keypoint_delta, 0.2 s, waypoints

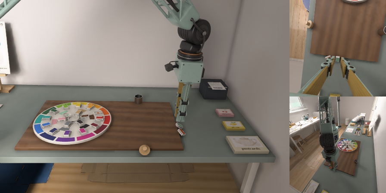R 167 496 844, -3 100 1, -5 -1 100, 26. Base. Camera 566, 2 45 89, 100 -5 0

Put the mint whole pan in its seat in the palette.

R496507502507500497507500497 B500500500
